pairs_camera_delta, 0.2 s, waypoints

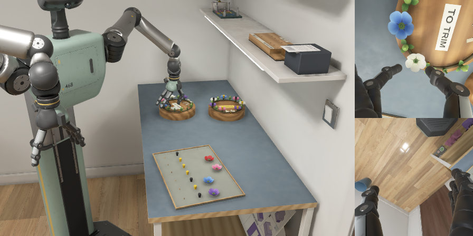R -358 95 1049, 0 89 45, 60 -36 71, 126, tips 0 -75 145, 23 74 147, 0 74 147, -23 74 147. L -19 -87 2053, 0 90 45, 85 -23 47, 42, tips 0 30 145, 23 -101 131, 0 -29 147, -23 -100 132. Base. Camera 944, -1 -89 -45

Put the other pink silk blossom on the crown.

R: position x=+0 y=+0 z=+0 rotation rx=+0.0 ry=+0.0 rz=-0.1 | L: position x=+10 y=+14 z=-38 rotation rx=-0.3 ry=+1.8 rz=+1.0 grip=+4 thumb thumb_x=+0 thumb_y=+3 thumb_z=+0 index index_x=+0 index_y=-1 index_z=-1 middle middle_x=+0 middle_y=-2 middle_z=+0 ring ring_x=+0 ring_y=-2 ring_z=-2 | base forward=+0 left=+0 turn_left=+0.0
